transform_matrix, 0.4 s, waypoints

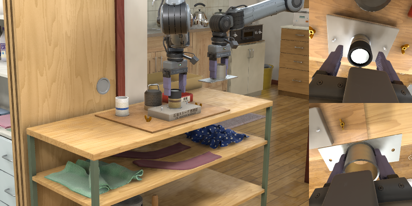R 94 -107 155, 0 0 -100, -3 -100 0, 60. L 161 90 105, 0 0 -100, -3 -100 0, 76. Base. Camera -1145 1604 547, 66 -71 -24, -73 -68 0
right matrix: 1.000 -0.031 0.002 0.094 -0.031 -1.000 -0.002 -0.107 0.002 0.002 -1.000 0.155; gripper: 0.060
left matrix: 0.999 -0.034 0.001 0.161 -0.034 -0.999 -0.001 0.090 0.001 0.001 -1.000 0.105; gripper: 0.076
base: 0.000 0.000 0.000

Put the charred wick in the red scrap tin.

right matrix: 0.999 -0.032 0.003 0.095 -0.032 -0.999 -0.001 -0.107 0.003 0.001 -1.000 0.156; gripper: 0.050
left matrix: 0.999 -0.034 0.001 0.161 -0.034 -0.999 0.000 0.090 0.001 0.000 -1.000 0.085
